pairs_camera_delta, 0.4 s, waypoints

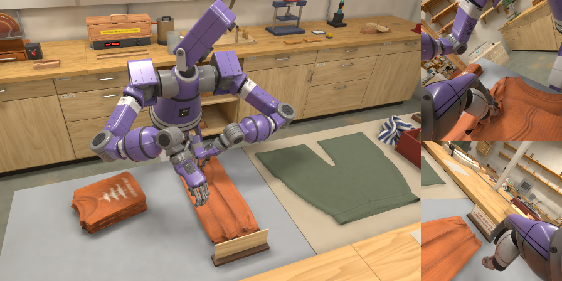R -44 190 1056, 5 86 52, 66 36 -66, 37, tips 15 21 124, 21 73 125, 4 73 125, -12 73 122. L -46 116 1349, -18 81 55, 97 7 23, 0, tips 16 -39 125, 22 -52 126, 4 -49 125, -12 -47 122. Base. Camera 1721, 2 -81 -58

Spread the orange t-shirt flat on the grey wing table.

R: grip=+1 thumb thumb_x=+0 thumb_y=+0 thumb_z=+0 index index_x=+0 index_y=+0 index_z=+0 middle middle_x=+0 middle_y=+0 middle_z=+0 ring ring_x=+0 ring_y=+0 ring_z=+0 | L: position x=+15 y=-7 z=-1 rotation rx=-0.3 ry=+0.8 rz=+4.5 thumb thumb_x=+6 thumb_y=-44 thumb_z=-27 index index_x=-5 index_y=+30 index_z=-16 middle middle_x=+1 middle_y=+13 middle_z=-8 ring ring_x=+0 ring_y=-1 ring_z=+0
